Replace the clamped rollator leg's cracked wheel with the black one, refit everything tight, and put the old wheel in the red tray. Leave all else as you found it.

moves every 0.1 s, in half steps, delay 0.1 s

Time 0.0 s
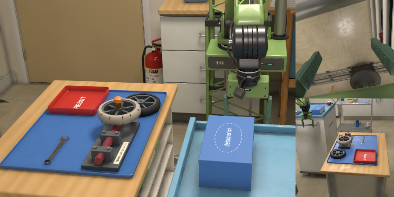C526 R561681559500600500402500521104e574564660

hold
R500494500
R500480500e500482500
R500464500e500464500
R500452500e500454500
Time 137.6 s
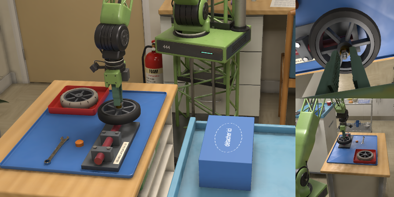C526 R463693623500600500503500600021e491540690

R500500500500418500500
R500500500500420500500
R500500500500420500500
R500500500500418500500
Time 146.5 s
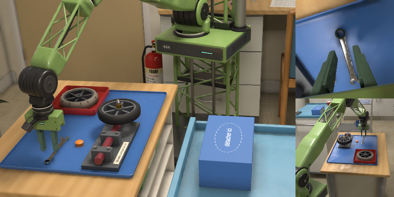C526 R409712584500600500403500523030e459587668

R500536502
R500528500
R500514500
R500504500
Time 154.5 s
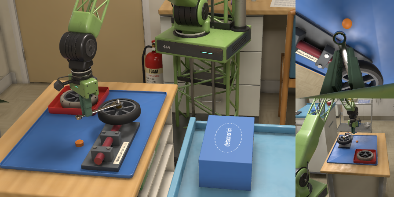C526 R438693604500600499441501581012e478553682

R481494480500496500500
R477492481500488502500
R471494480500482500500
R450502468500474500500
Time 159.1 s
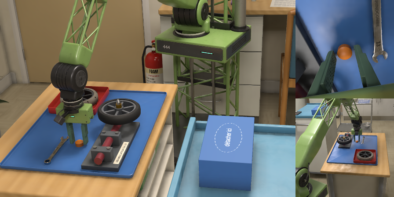C526 R429718602501600499403501523037e468571673

hold
R500500500500500500463
hold
hold
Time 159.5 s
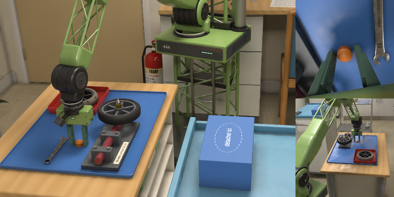C526 R429719602501600499403501523036e468572673

hold
hold
hold
hold
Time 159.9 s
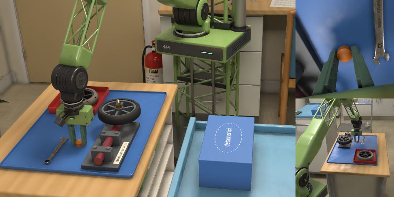C526 R429719602501600499403501523027e467572673

hold
R500490500
R500476500
R505448503
R512424508
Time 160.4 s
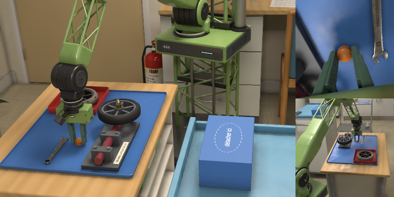C526 R429716602501600499403501523027e468570674

R529410520
R545410529
R562418539
R572432547
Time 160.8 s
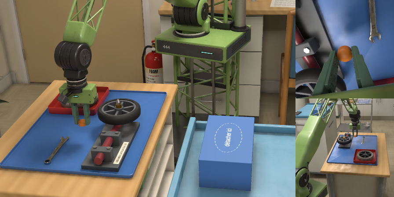C526 R435698606501600499403501523027e475556681

R581450551
R586464552
R579478550
R567490540
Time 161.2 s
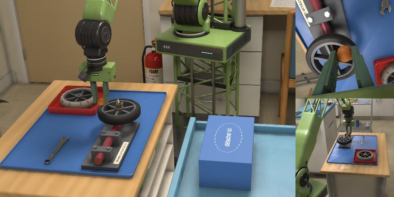C526 R452687617500600499403501523027e487541691

R545502527
R526506515
R510506508
hold
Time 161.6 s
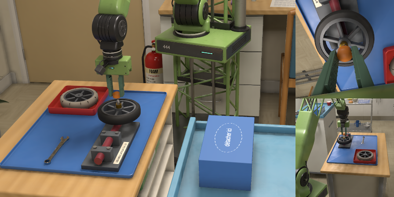C526 R463686623501600499403501523027e493536694

hold
R500502498
hold
hold
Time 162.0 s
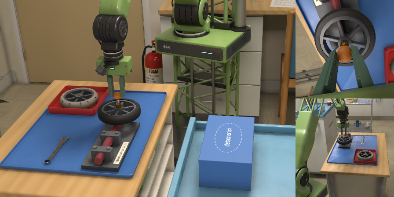C526 R463686624501600499403501523027e493536694

hold
R500502500
R502506500500500502500
R502510500
R500512500
R498512500
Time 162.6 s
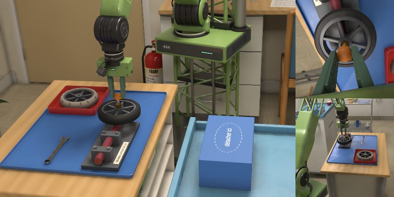C526 R464687623500600499403500523027e493536693

R500510500
R500512500
R500512500
R500510500
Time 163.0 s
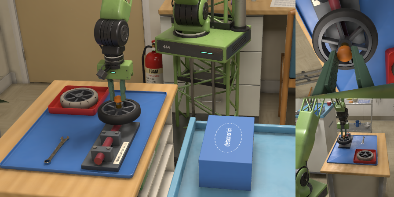C526 R463690623500600499403500523027e492538692

R500516500
R500520500
R500522500
hold
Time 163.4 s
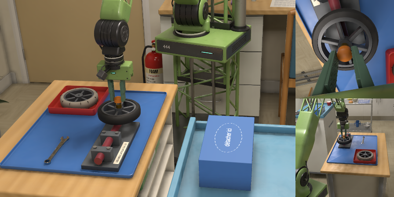C526 R463690623500600499403500523027e492538691

R500516500
R500512500
R500506500
R500502500
R500498500
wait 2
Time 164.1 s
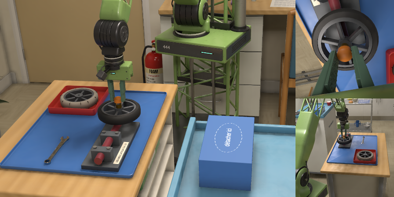C526 R463690623500600499403501523027e492538692

R500498500500500500515
hold
hold
hold
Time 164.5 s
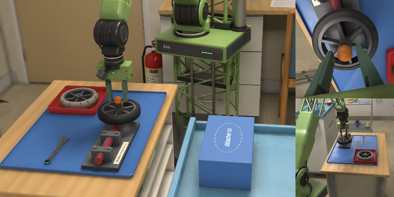C526 R463690623500600499403501523042e492538692

R500496500500500500540
R500482500500500500540
R500460502500500500540
R500432502500500500540
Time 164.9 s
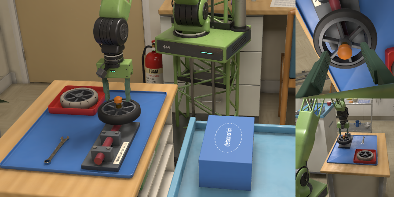C526 R463687623500600499403501523069e492537693

R500412500500500500528
R500400500
R500404500
R500418500
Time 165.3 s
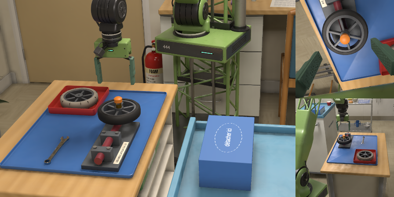C526 R463668624500600499403501523104e496528702

R500438500
R500460500
R500476500
R500492500
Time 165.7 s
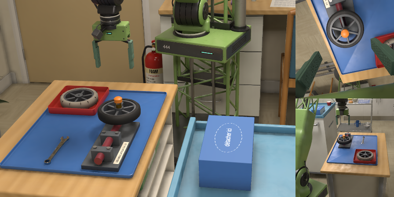C526 R463655624500600499403501523104e499523709

hold
hold
hold
hold
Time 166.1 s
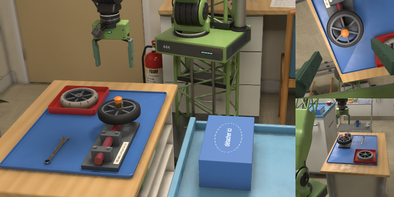C526 R463655624500600499403501523104e499522709

hold
hold
hold
hold
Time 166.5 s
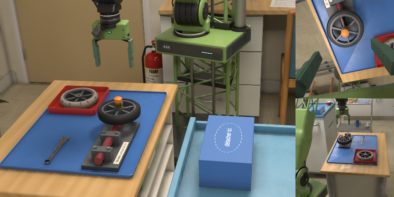C526 R463655624500600499403501523104e499522709

hold
hold
hold
hold
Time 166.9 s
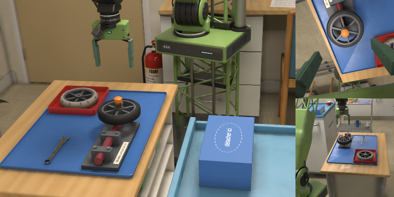C526 R463655624500600499403501523104e499522709

done
